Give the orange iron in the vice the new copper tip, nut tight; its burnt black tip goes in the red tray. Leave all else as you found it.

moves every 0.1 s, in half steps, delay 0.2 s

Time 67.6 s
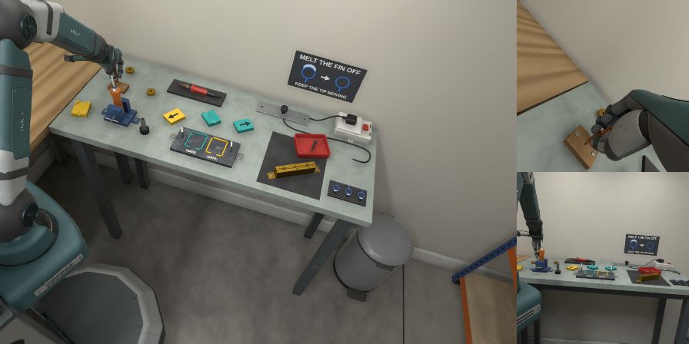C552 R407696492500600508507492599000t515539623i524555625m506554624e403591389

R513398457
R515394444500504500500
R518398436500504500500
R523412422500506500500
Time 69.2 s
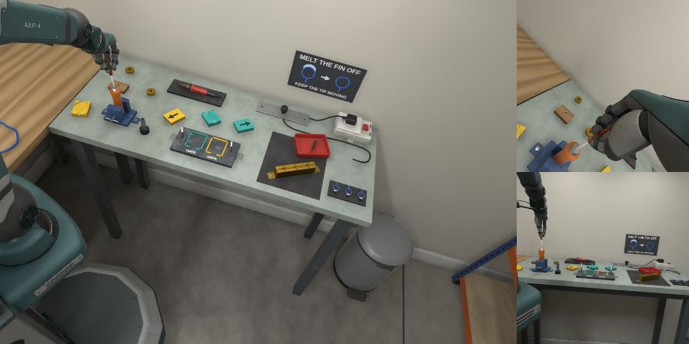C552 R416664459502600509516491598000t515539623i524554625m506554624e401574347

R498514499504500498500
R500518500
R500520500
R500522500500500500500
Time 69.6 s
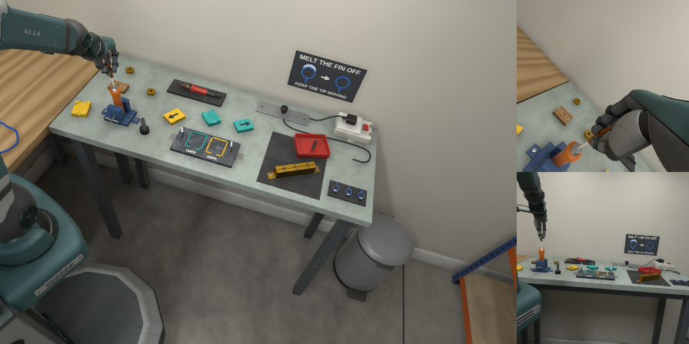C552 R416667459504599514515486598000t515539623i524554625m506554624e401574347

R500522500
hold
R500504500
R500500500t499506499
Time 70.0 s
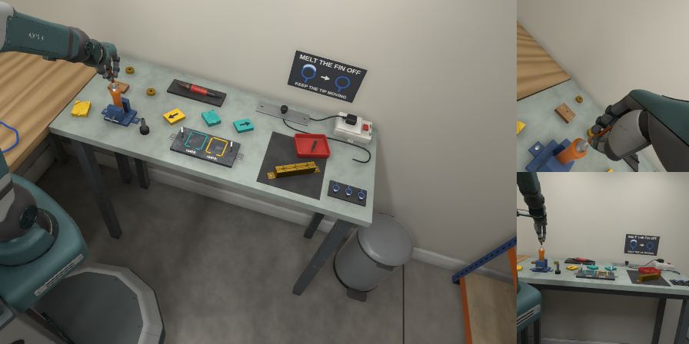C552 R416671459504599514515486598000t515539623i524554625m506554624e402574350

hold
Rt500504499i499497499
Rt500501499i500499500m500499500
Rt501499499i500501500m500501500
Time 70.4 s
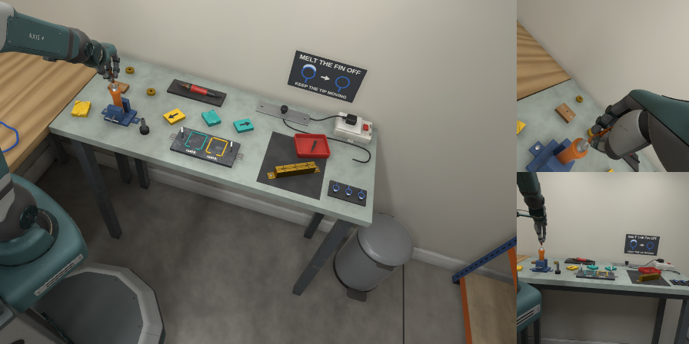C552 R416671459504599514515486598000t515539624i523554625m506554624e402574350

Rt500497500i500503500m500503500
Rt500495500i500505500m500505500
Rt500487501i501515500m500515500
Rt500489501i500513500
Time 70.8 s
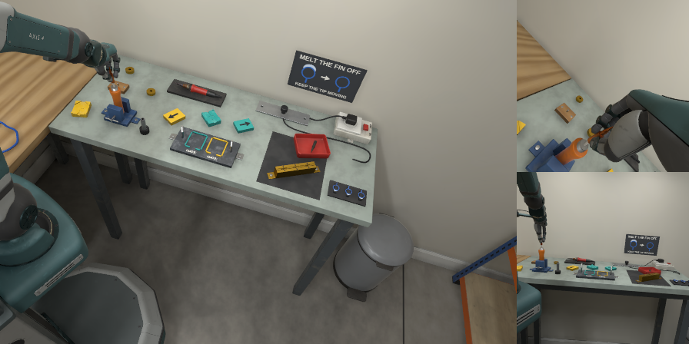C552 R416671459504599514515486598006t515536623i524557625m506557625e402574350

Ri500508500m500509500
hold
hold
R500496500t500497500i500502500m500502500
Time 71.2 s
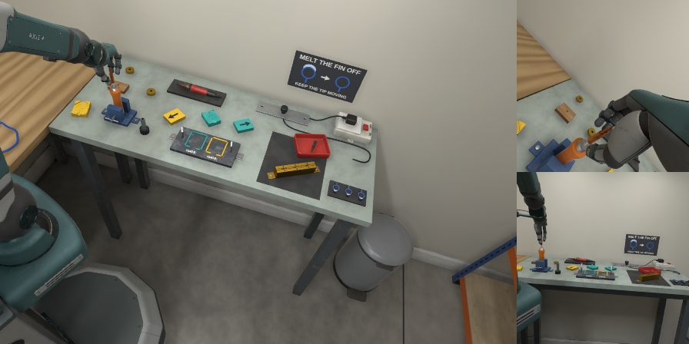C552 R416671459504599514515486598029t515525624i524569625m506570625e402574350

R500472500497500500500
R502446501493502502500
R500436500492502504500
R503444500493504502500t500496500i500504500m500504500
R511468496495504504500
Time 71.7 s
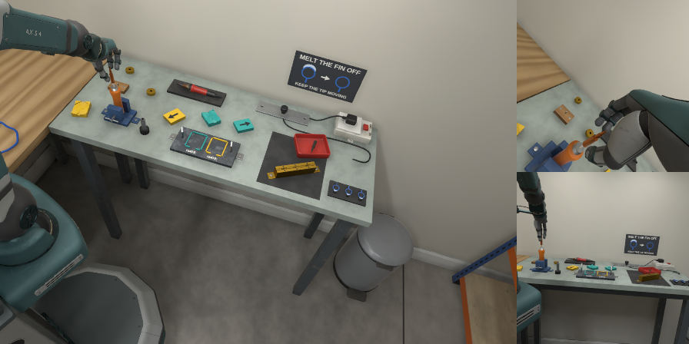C552 R416663459503599511515489598034t515523624i524571625m506571625e401574346

R520498490496506502500
R532532481494508501500
R545558474494512501500
R558578466494516501500
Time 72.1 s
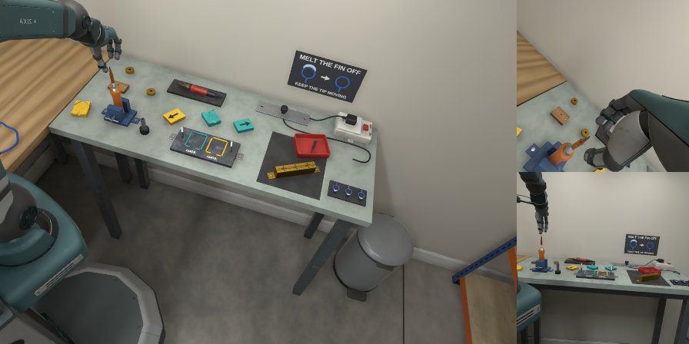C552 R419659457501600507519493598041t515519624i524575625m506575625e401574345

R565588461494516501500
R566592459494518501500
R562592464494516501500
R545582474494512501500
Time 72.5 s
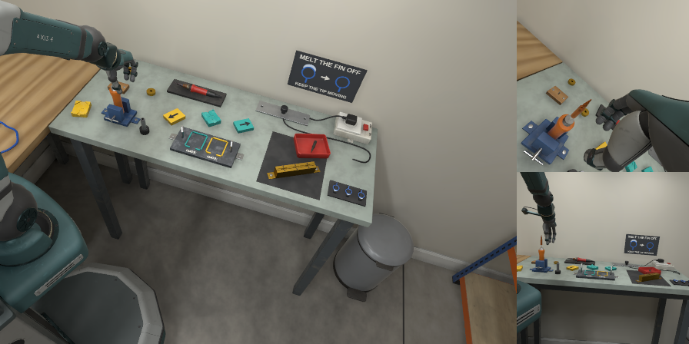C552 R430676450501600503530497595041t515519624i524575625m506575625e404575351

R526568485497506500500
R512538494
R505514496
R501500498
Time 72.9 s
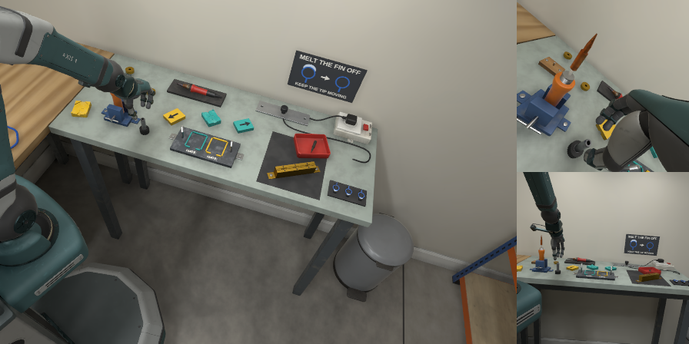C552 R438692445500600500537500593041t515519624i524575625m506575625e408577359

hold
hold
hold
R500526500
R500552503t501501500i500501500m500501500
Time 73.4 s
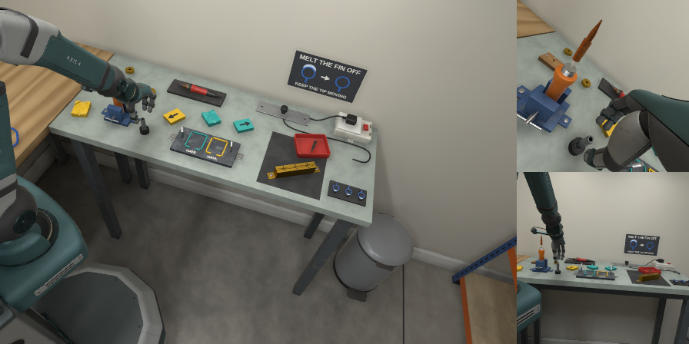C552 R438692445500600500537500593041t515519624i524575625m506575625e408577359

R500566503t501507499i500498500m500498500
R499562502t500503500i500496500m500496500
R498548499t500503500i500499500m500499500
R500532500t501510498i499496499m500496499
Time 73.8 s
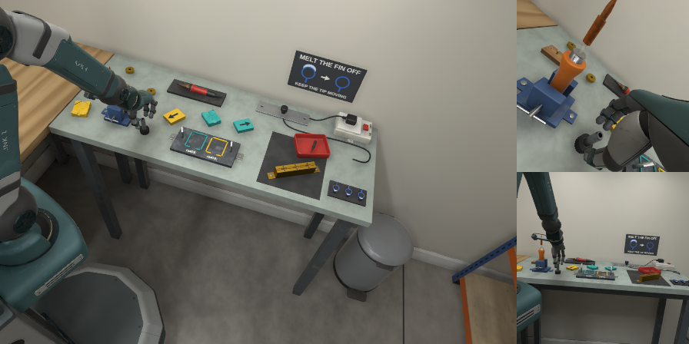C552 R438702446500600500537500593037t515522624i524574625m506575625e412580368

R500516500t500502500i500499500m500499500
Rt500508498i500495499m500495499
Rt499494501i500500501m500500501
Rt500500501i500497501m500497501
